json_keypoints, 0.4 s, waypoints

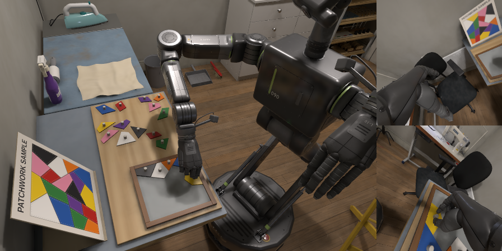R 443 -45 47, 0 0 -100, 40 92 0, 5, tips 14 34 125, 15 62 126, 7 45 67, -10 41 60, -22 41 54. L 389 281 396, 0 0 -100, -100 0 0, 96, tips 15 12 123, 21 -106 124, 4 -106 125, -13 -107 122, -28 -104 102. Camera 810 354 819, -45 -55 -71, -80 60 5
{"right": {"points": [443.3, -45.2, 166.8, 438.3, -56.3, 46.7, 448.1, -33.7, 46.8], "thumb": [14.4, 33.8, 124.8], "index": [15.4, 62.2, 125.8], "middle": [6.6, 44.6, 67.1], "ring": [-9.8, 41.2, 59.7], "little": [-21.7, 41.1, 53.9]}, "left": {"points": [389.3, 281.3, 516.2, 331.5, 281.3, 396.2, 447.5, 281.5, 396.3], "thumb": [15.1, 12.0, 123.1], "index": [21.1, -105.7, 124.2], "middle": [4.0, -106.2, 125.3], "ring": [-12.5, -106.9, 121.5], "little": [-28.1, -104.4, 102.2]}}

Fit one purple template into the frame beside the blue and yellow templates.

{"right": {"points": [455.6, -104.8, 192.2, 447.2, -120.4, 72.2, 463.6, -89.2, 72.2], "thumb": [14.5, 25.6, 124.8], "index": [15.4, 68.2, 125.8], "middle": [6.6, 43.5, 72.4], "ring": [-9.7, 41.1, 63.2], "little": [-21.8, 41.0, 57.3]}, "left": {"points": [389.4, 281.5, 516.1, 331.5, 281.6, 396.1, 447.5, 281.8, 396.2]}}
